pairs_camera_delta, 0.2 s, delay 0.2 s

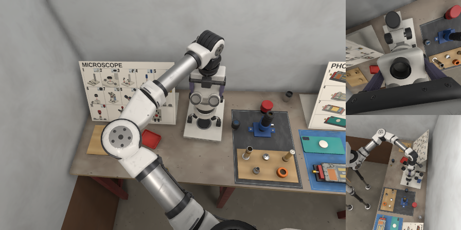R 125 -87 825, 8 52 85, 98 12 -17, 94. Base. Camera 924, -8 -52 -85

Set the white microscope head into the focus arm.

position x=+1 y=+4 z=+5 grip=-10 | base forward=+0 left=+0 turn_left=+0.0
